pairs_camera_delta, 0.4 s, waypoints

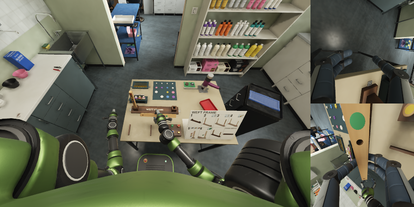R 6 95 822, -26 -16 95, 5 98 17, 15, tips 0 -16 144, 12 16 146, -12 17 146. L -384 115 976, -29 2 96, -3 -100 1, 48, tips 0 33 145, 12 -32 147, -12 -32 147. Base. Camera 955, 0 -51 -86

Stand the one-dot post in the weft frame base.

R: position x=+66 y=-54 z=+6 rotation rx=+14.7 ry=+14.7 rz=-18.1 grip=-15 thumb thumb_x=+0 thumb_y=+28 thumb_z=-14 index index_x=+0 index_y=-26 index_z=-13 middle middle_x=+0 middle_y=-26 middle_z=-13 | L: position x=+58 y=+63 z=-66 rotation rx=+8.0 ry=-2.1 rz=-25.3 grip=+1 thumb thumb_x=+0 thumb_y=+0 thumb_z=+0 index index_x=+0 index_y=+0 index_z=+0 middle middle_x=+0 middle_y=+0 middle_z=+0
